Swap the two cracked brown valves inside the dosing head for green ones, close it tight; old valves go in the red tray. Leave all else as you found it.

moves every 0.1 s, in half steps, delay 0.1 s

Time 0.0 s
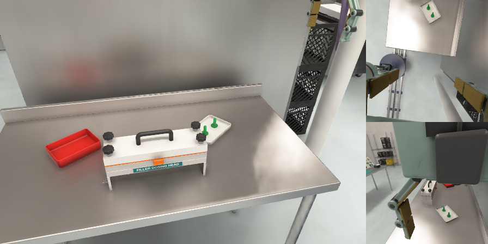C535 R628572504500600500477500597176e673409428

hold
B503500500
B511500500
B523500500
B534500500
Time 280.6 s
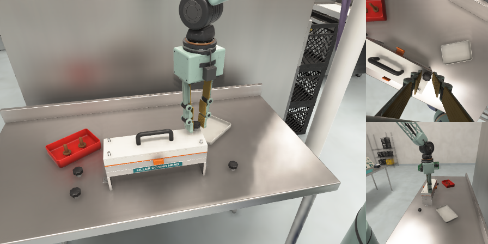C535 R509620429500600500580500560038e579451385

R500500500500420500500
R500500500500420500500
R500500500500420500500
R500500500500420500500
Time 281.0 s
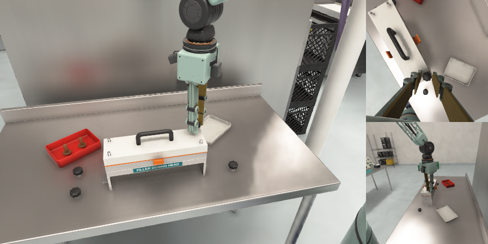C535 R509620429500600500532500595038e579451386

R500500500502420499500
R500500500502420499500
R500500500500420500500
R500500500500420500500
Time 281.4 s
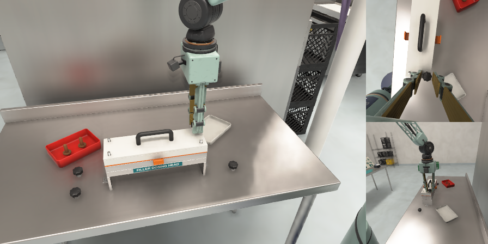C535 R509620429500600500473500596038e579451385

R500500500500420500500
R500500500500420500500
R500500500500420500500
R500500500500420500500
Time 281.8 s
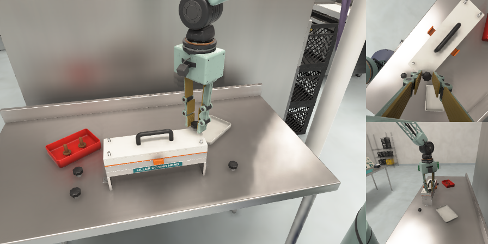C535 R509620429500600500423500564038e579451385

R500500500500420500500
R500500500500420500500
R500500500500420500500
R500500500500420500500
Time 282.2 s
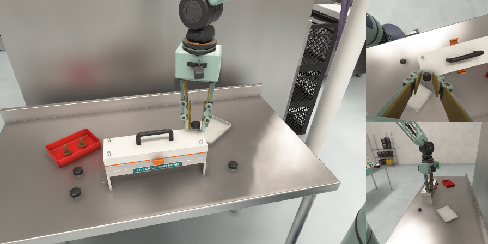C535 R509620429500600500400500510038e579451385

R498500501500432500462
R500500500500488500500
R500500500500546500500
R500500500500576500500
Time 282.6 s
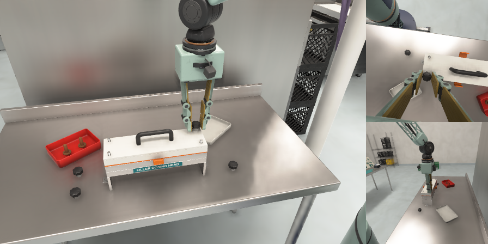C535 R509620429500600500402500483031e579451385

R500500500500582500500
R500500500500582500500
R500500500500582500500
R500500500500580500500
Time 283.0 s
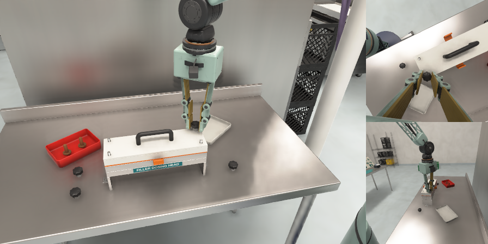C535 R509620429500600500409500541030e579451385

R500500500500580500500
R500500500500580500500
R500500500500580500500
R500500500500580500500
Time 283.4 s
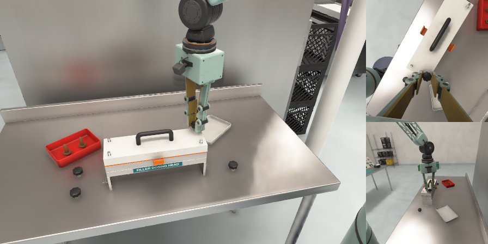C535 R509620429500600500448500586030e579451385

R500500500500580500500
R500500500500580500500
R500500500500580500500
R500500500500580500500
